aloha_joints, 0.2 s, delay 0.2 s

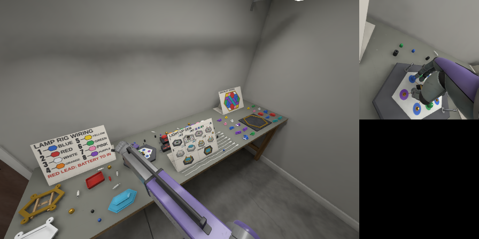R joints -34 83 228 -32 -61 60, 743 383 919, 0 0 -100, 96 -27 0, 27, tips 15 27 122, 24 69 122, 6 69 123, -8 30 74, -18 31 65. Torso joints 706. Base. Camera 42 154 1703, 80 -17 -57, -21 -98 0
[-0.599, 1.450, 0.228, -0.550, -1.064, 1.047, 0.29, 0.015, 0.027, 0.122, 0.024, 0.069, 0.122, 0.006, 0.069, 0.123, -0.008, 0.030, 0.074, -0.018, 0.031, 0.065, 0.706, 0.000, 0.000, 0.000]

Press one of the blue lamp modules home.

[-0.602, 1.428, 0.229, -0.557, -1.049, 1.061, 0.29, 0.015, 0.027, 0.122, 0.024, 0.068, 0.122, 0.007, 0.069, 0.123, -0.008, 0.031, 0.078, -0.018, 0.032, 0.071, 0.706, 0.000, 0.000, 0.000]
